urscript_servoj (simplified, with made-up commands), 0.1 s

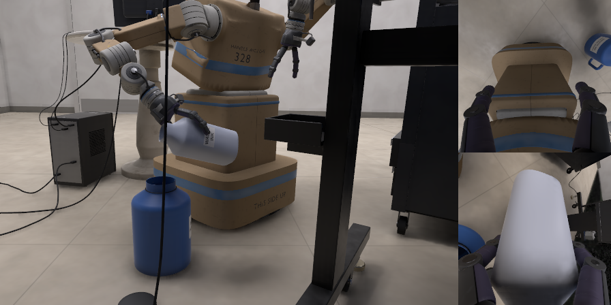R joints -42 45 51 120 -46 10 68, 322 -451 384, 64 37 -67, 74 -6 67, 87, tips 0 -54 146, 0 50 146. L joints 145 -11 -91 97 -72 42 -66, 295 -20 567, -22 0 -97, 0 -100 0, 126, tips 0 75 146, 0 -74 147. Torso joints 27. Camera 968 -1010 547, -67 71 -22, 73 69 2
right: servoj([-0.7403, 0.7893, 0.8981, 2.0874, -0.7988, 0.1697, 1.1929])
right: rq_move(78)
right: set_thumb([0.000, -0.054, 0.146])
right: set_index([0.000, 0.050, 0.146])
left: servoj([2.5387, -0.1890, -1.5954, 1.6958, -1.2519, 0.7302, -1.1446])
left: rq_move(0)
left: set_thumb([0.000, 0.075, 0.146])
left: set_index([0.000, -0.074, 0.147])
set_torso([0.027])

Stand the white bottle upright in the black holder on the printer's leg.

right: servoj([-0.7606, 0.8532, 0.9539, 2.1229, -0.8209, 0.1074, 1.1388])
right: rq_move(108)
right: set_thumb([0.000, -0.021, 0.142])
right: set_index([0.000, 0.003, 0.136])
